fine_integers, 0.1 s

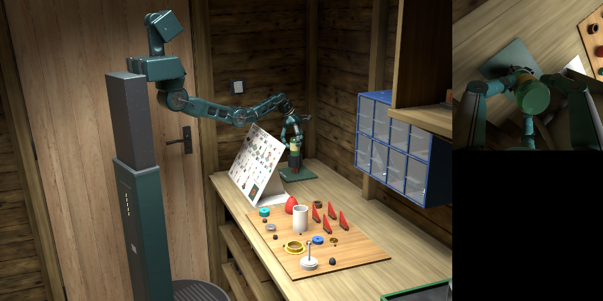R 691 -94 966, -14 -34 -93, -98 -5 17, 50, tips 0 -31 152, 29 17 152, -30 17 152. Base. Camera -713 -1530 1627, 53 78 -32, 81 -58 -5
69146,-9425,96578,20498,-18857,1775,4952,0,-3127,15211,2863,1653,15196,-3018,1742,15247,0,0,0

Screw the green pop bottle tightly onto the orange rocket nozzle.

69071,-9420,96556,22234,-16946,2228,5508,0,-3583,15211,3217,1855,15195,-3315,1941,15246,-2,0,-4
